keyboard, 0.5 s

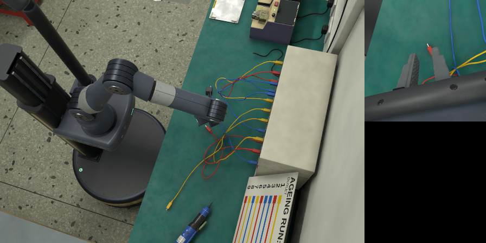R -57 1366 554, -17 94 28, 91 5 40, 24. Base. Camera 2248, -11 92 37, 99 11 0

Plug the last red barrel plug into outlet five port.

> a10 f29 w11 i1 q19 j1
